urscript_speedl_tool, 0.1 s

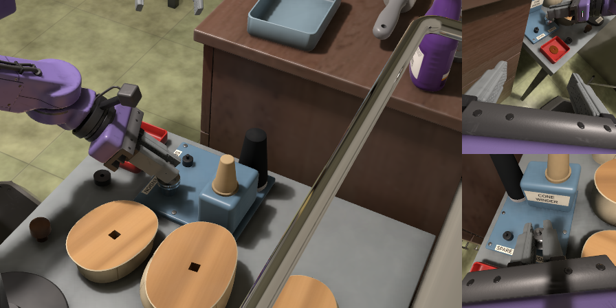R -51 772 786, 79 62 -6, -7 0 -100, 16. L -69 679 1100, 8 56 -82, -97 -14 -20, 94. Camera 838, 4 68 73, 100 -6 0

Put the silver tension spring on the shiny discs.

speedl(in_tool([-0.003, 0.003, -0.002, 0.00, 0.00, 0.00]), a=5) # right
rq_move(147) # right
speedl(in_tool([0.000, 0.000, 0.000, 0.00, 0.00, 0.00]), a=5) # left
rq_move(0) # left
